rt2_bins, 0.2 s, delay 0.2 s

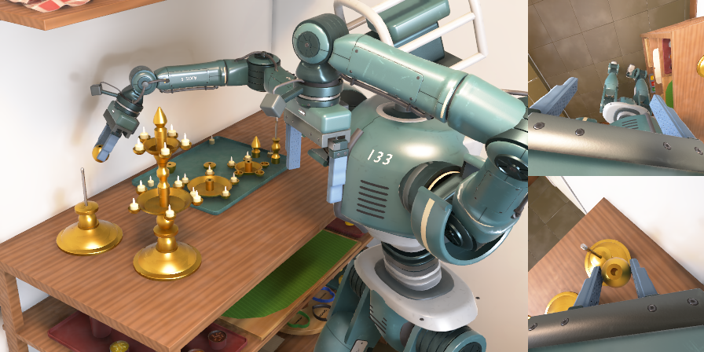R 457 -618 213, 56 -4 -83, -7 -100 0, 42. L 316 156 468, 0 0 -100, 0 -100 0, 110. Base. Camera 796 927 921, -41 -79 -45, -89 45 2

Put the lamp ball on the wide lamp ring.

0 134 142 134 128 129 132 187 128 128 128 128 128 128 0 128 128 128
